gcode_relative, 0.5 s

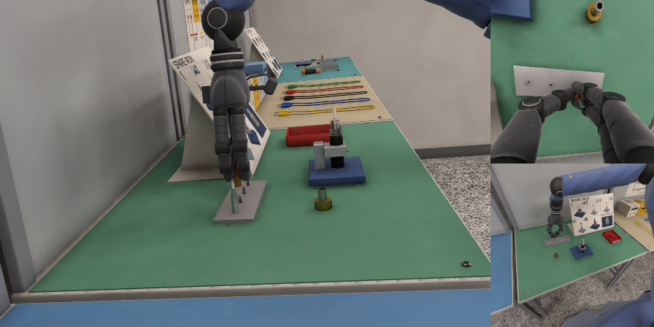R 687 161 72, -3 13 -99, -20 97 13, 0, tips 0 -7 176, 15 7 178, -15 9 178. Base. Camera 353 1046 337, 33 -91 -26, -95 -31 -11

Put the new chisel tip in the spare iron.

G91 G1 X-0.1 Y-0.8 Z5.5
